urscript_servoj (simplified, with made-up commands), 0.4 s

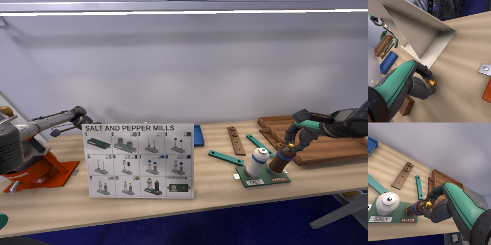R joints 98 76 -92 120 63 -67 51, 492 -281 177, -1 -2 -100, 100 -3 -1, 22, tips 15 29 124, 23 65 125, 5 66 126, -10 43 56, -22 41 51. L joints 81 61 -102 40 134 -93 -130, 430 511 15, 0 0 -100, 22 98 0, 16, tips 15 -30 125, 24 -62 125, 6 -59 125, -10 -43 56, -22 -42 51. Torso joints 290. Base. Camera 122 20 509, 78 19 -60, 22 -98 -2
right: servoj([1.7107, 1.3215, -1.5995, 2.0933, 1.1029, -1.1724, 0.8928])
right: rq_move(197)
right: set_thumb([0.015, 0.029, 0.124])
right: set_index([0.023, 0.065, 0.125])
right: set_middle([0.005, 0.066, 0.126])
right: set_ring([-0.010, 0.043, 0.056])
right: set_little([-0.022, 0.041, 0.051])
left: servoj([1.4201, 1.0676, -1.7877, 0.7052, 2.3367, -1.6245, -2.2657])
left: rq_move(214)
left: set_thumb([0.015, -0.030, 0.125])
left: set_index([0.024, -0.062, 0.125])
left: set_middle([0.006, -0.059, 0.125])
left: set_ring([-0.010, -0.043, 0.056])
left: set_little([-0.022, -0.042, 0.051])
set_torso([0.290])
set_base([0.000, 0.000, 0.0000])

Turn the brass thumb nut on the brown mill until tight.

right: servoj([1.6563, 1.3384, -1.5479, 1.8660, 1.7113, -0.9864, -0.2296])
right: rq_move(182)
right: set_thumb([0.015, 0.025, 0.124])
right: set_index([0.023, 0.067, 0.125])
right: set_middle([0.006, 0.068, 0.126])
right: set_ring([-0.010, 0.041, 0.062])
right: set_little([-0.021, 0.039, 0.056])
left: servoj([1.4135, 1.0589, -1.7876, 0.6908, 2.3407, -1.6266, -2.2725])
left: rq_move(253)
left: set_thumb([0.015, -0.040, 0.122])
left: set_index([0.022, -0.054, 0.122])
left: set_middle([0.006, -0.056, 0.124])
set_torso([0.291])
set_base([0.000, 0.000, 0.0002])
